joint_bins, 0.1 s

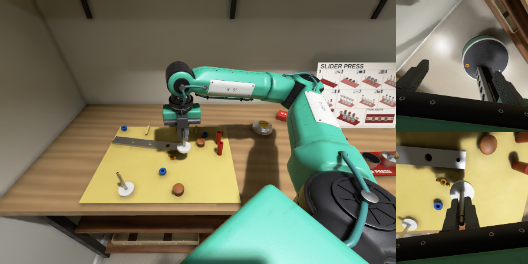R joints 87 58 -76 123 -86 99 -84, 478 -260 136, 2 1 -100, -52 -85 -1, 9. L joints 7 122 23 126 133 -93 42, 350 352 328, 0 0 -100, 0 -100 0, 110. Torso joints 607. Base. Head -37 42. Camera 120 -51 525, 59 -45 -67, -61 -80 0

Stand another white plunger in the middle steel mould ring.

134 142 127 133 135 129 125 0 128 129 129 126 130 126 127 255 124 128 128 128 128 128
